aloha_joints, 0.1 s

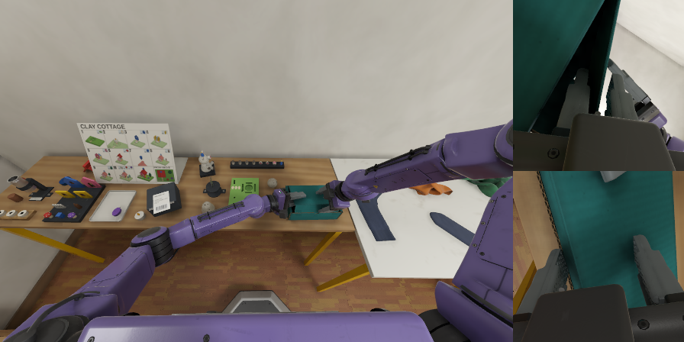R joints 136 25 -1 115 15 -10 -121, 482 -273 903, 27 25 -93, 96 -2 27, 67. L joints 45 13 101 76 -40 -12 21, 502 -193 901, 28 -94 -19, 37 -7 93, 21. Torso joints 808. Base. Head -1 50. Camera 127 -1 1520, 65 -1 -76, -1 -100 0
[0.781, 0.224, 1.763, 1.328, -0.706, -0.209, 0.369, 0.22, 2.378, 0.441, -0.015, 2.009, 0.260, -0.172, -2.108, 0.72, 0.808, 0.000, 0.000, 0.000, -0.014, 0.868]

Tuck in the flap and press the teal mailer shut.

[0.788, 0.277, 1.755, 1.384, -0.699, -0.213, 0.380, 0.21, 2.367, 0.427, -0.014, 1.991, 0.270, -0.196, -2.093, 0.71, 0.808, 0.000, 0.000, 0.000, -0.013, 0.868]
